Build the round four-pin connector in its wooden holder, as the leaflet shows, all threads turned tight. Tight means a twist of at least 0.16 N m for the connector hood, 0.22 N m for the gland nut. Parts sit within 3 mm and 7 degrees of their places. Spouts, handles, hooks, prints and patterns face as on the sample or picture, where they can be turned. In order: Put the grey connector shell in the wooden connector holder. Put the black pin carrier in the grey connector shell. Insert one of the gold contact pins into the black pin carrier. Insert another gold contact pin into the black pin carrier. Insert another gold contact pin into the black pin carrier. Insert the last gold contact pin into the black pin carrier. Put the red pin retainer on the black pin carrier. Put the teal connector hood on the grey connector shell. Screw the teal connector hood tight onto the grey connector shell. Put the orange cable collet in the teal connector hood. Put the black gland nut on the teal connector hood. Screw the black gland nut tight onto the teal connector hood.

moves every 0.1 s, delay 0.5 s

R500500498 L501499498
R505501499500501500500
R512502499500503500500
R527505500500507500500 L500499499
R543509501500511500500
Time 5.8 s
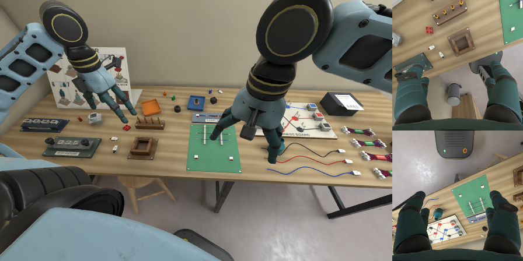C550 R528570301500600500411500545112t519434631i519566631m481566631r481434631e592527261 L436579338500600500589500455112t519566631i519434631m481434631r481566631e387558289

R559514502500515500500
R571517502500518500500e540514467
R577518502500520500500e539515463
R580518502500521500500e535514461
R581519502500521499500
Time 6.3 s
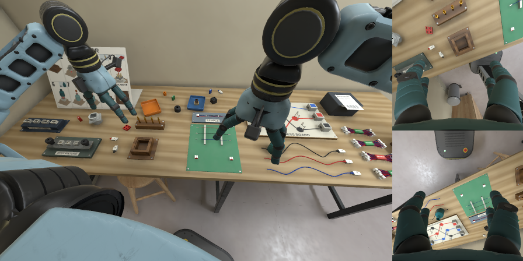C550 R532571301500600500413500549112t519434631i519566631m481566631r481434631e597529259 L436579338500600500589500455112t519566631i519434631m481434631r481566631e388557289

R581519503500521499500
R578518503500521499500
R574517502500520499500
R562514501501516499500
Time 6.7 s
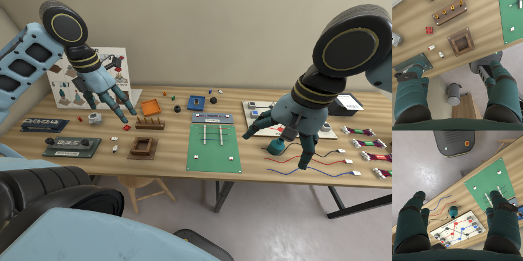C550 R554576303499600500424499565112t519434631i519566631m481566631r481434631e609534247 L435579338500600500589500455112t519566631i519434631m481434631r481566631e387558289

R546510501501512499500
R528506500
R514503500500504499500
hold
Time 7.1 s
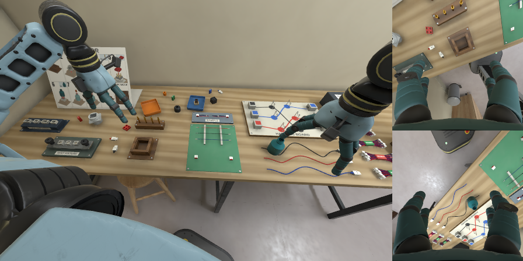C550 R580582304499600500442500581112t519434631i519566631m481566631r481434631e617539237 L435579338500600500589500455112t519566631i519434631m481434631r481566631e387558289

hold
hold
hold
hold
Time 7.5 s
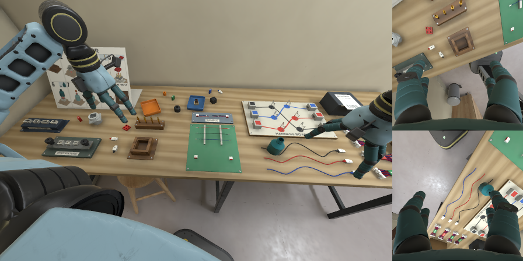C550 R594585305499600500452499588112t519434631i519566631m481566631r481434631e619541233 L435579338500600500589500455112t519566631i519434631m481434631r481566631e387558289

R500499498
R500498498
hold
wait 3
B501501503
